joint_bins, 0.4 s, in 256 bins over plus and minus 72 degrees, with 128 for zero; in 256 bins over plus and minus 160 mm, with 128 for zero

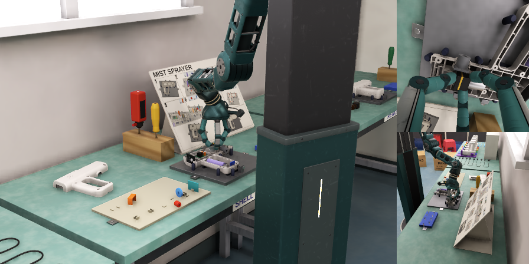R joints 8 18 59 -39 -74 -94, 460 -112 55, -5 4 -100, -10 99 5, 25, tips 0 -21 151, 19 11 152, -17 10 151. Torso joints 820. Base. Camera -1048 878 674, 81 -50 -30, -52 -85 0

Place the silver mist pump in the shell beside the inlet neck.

128 128 128 128 128 128 51 128 120 131 139 135 134 118 133 132 128 128 128 128
